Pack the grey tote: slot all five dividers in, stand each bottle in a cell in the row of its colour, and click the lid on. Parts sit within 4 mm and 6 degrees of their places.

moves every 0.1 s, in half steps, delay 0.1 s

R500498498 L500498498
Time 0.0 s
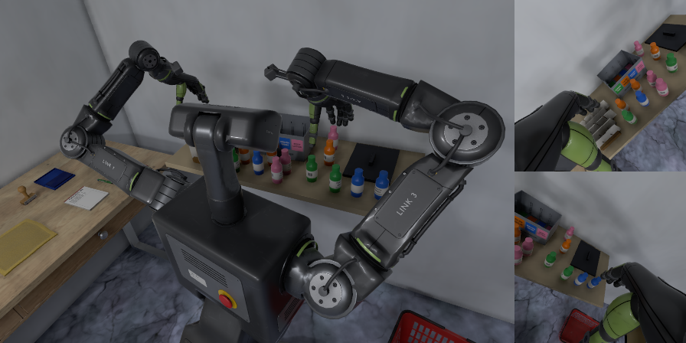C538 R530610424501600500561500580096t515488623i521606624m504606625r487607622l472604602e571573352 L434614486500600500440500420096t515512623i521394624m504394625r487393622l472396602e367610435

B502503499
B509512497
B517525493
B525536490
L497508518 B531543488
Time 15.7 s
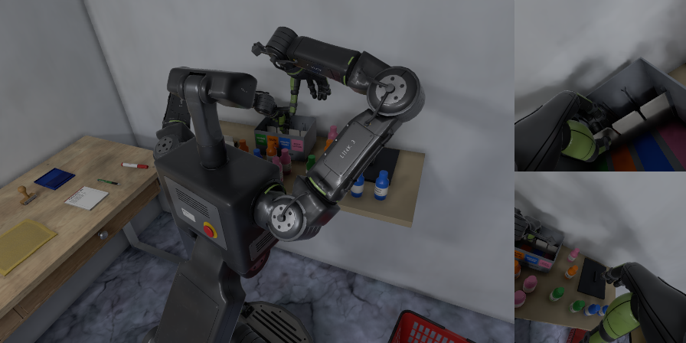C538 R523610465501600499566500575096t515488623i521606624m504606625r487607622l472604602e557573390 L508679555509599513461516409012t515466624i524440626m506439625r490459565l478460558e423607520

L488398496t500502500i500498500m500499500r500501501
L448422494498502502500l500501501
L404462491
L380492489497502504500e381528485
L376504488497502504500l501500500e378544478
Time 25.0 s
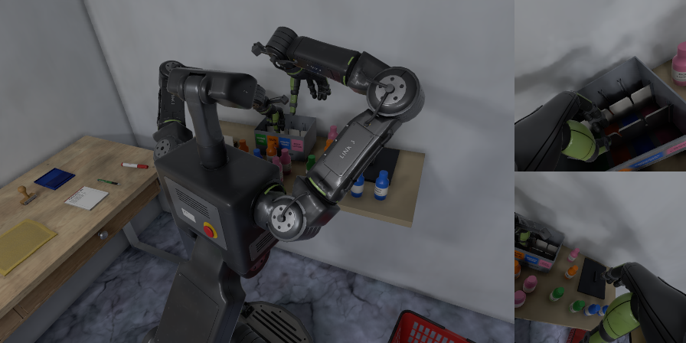C538 R523610465501600499566500575096t515488623i521606624m504606625r487607622l472604602e557574390 L503671543512599495462500407012t515467624i523440626m507440626r490459565l479461559e414599516

L426416480503516505500
L401434476503520507500e391518474
L391440474505520509500e385538473
L391446472505522509500
L393446473505522509500
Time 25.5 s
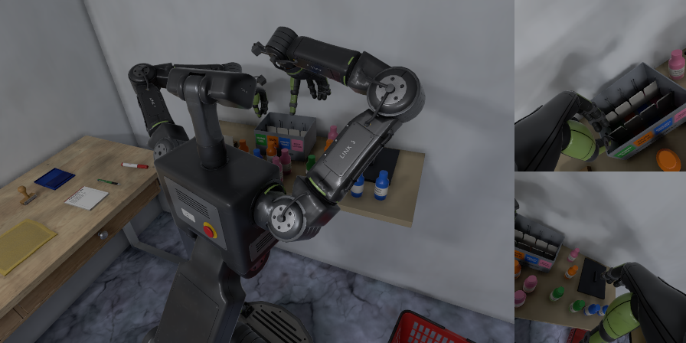C538 R522610465501600499566500575096t515488623i521606624m504606625r487607622l472604602e557573390 L480648538507600497449501414012t515467624i523440626m507440626r490460566l479461559e385602507

L395446473505522509500
L403450474505520509500
L424462480503516507500
L450474486501510506500
L475486492
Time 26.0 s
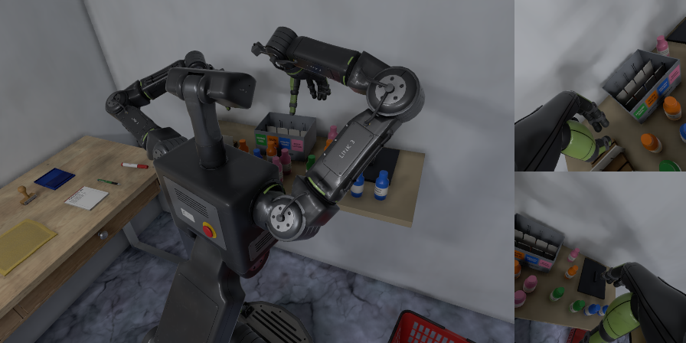C538 R522610465501600499566500575096t515488623i521606624m504606625r487607622l472604602e557573390 L457637533502600500436501423012t515467624i523440626m507440626r490460566l479461559e370617501

L492494497
hold
L500498498500500500500
hold
hold
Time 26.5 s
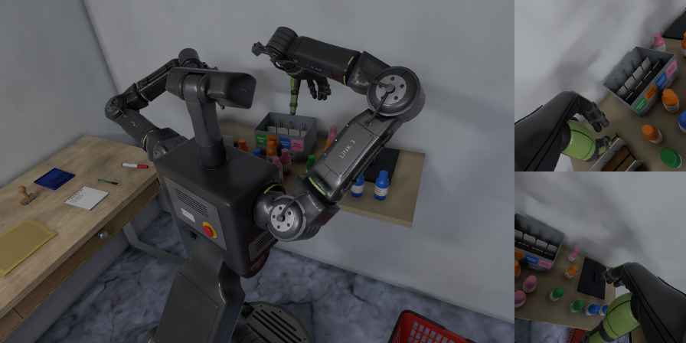C538 R523610465501600499566500575096t515488623i521606624m504606625r487607622l472604602e557573390 L453636532500600500434500425012t515467624i523440626m507440626r490460566l479461559e369620501

hold
L498496498
hold
L496498499500498500500
L494498501
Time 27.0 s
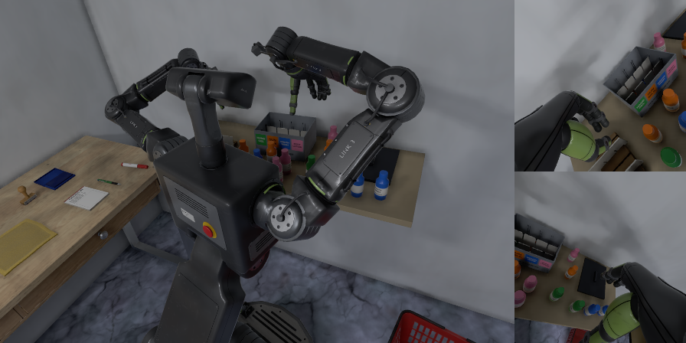C538 R523610465501600499566500575096t515488623i521606624m504606625r487607622l472604602e557573390 L453636532500600500434500425012t515467624i523440626m507440626r490460566l479461559e369620501

L492498501500496500500
L490498500500496498500e493504493
L490500498500496498500
L490498498
L490500500498496500500e493508495
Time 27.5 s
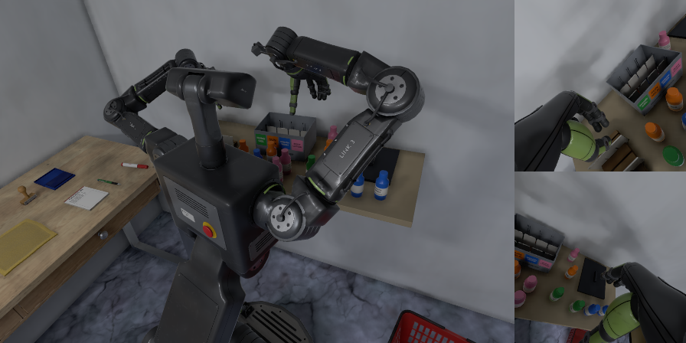C538 R523610465501600499566500575096t515488623i521606624m504606625r487607622l472604602e557573390 L450636533501600500437500422012t515467624i523440626m507440626r490460566l479461559e367622500

L489500502e493508495
L490500500498496498500e493512495
L492502499e494514497
L494502499498498498500e496516499
L496502499e500516502
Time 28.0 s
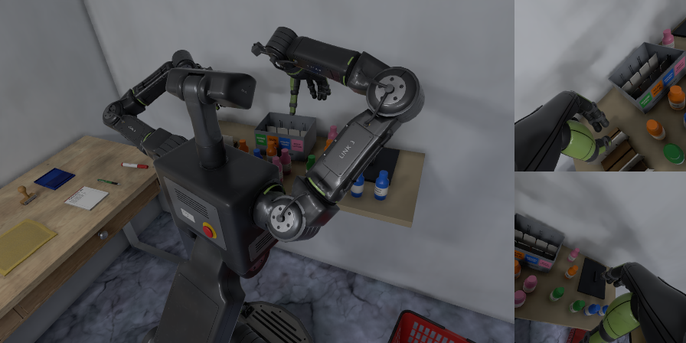C538 R523610465501600499566500575096t515488623i521606624m504606625r487607622l472604602e557574390 L447637534503600498439500420012t515467624i523440626m507440626r490460566l479461559e366625499

L498500500498498498500e501514504
L498500498e503514507
L501500496498500498500
L505502497
L507500497500502500500e504506503
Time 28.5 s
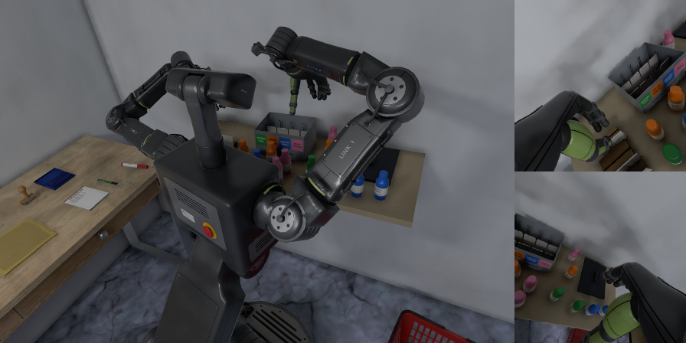C538 R523610465501600499566500575096t515488623i521606624m504606625r487607622l472604602e557574390 L447638534505600496440500420012t515467624i523440626m507440626r490460566l479461559e367629500

Re500496502 L507498495500502500500e507508507
Re500500502 L511498494500504500500e510510512
L511496494e511508510
Re500500502 L511494496500504502500e511502510
L511496496e509500508
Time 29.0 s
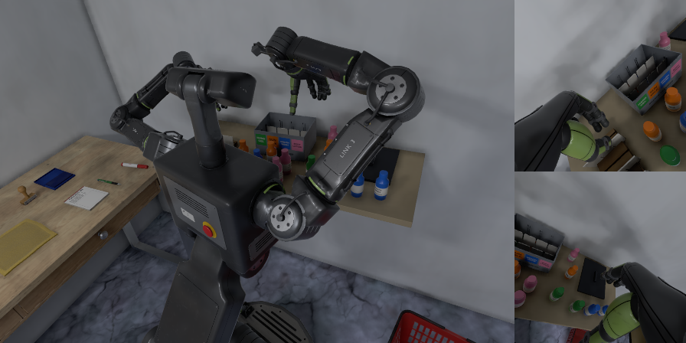C538 R523610465501600499566500575096t515488623i521606624m504606625r487607622l472604602e557573390 L449638533504600496438499422012t515467624i523440626m507440626r490460566l479461559e369630502

L511494494502502500500e507498507
Re500498502 L511494494504504503500e507496507
Re500502502 L509492495e507494505
L507492495502502502500e508498503
L507492493502502502500e507496505
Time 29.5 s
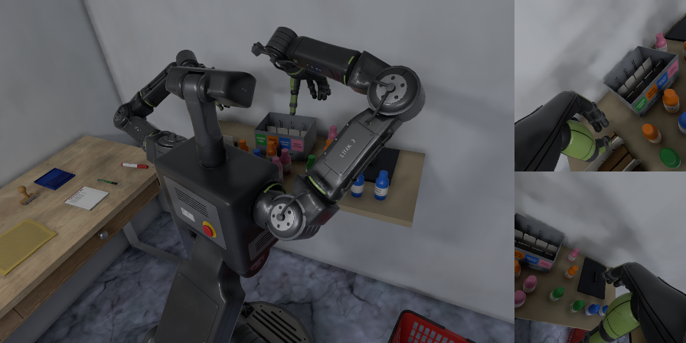C538 R523610465501600499566500575096t515488623i521606624m504606625r487607622l472604602e558573390 L452637533502600497436499423012t515467624i523440626m507440626r490460566l479461559e372630505

Re500498502 L507492495504502503500e505494505
Re500502502 L507494495504502503500e504494503
L505494495e504496501
L503492496502502500500e502498500
L503494496e502496498
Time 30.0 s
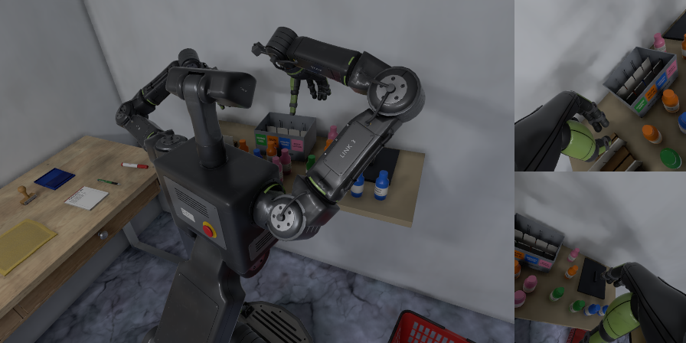C538 R523610465501600499566500575096t515488623i521606624m504606625r487607622l472604602e558574390 L453636532501600499434500424012t515467624i523440626m507440626r490460566l479461559e373629506

L503496496502500502500e502496500
hold
hold
hold
L489514508500496500500t500501500i500499500m500499500
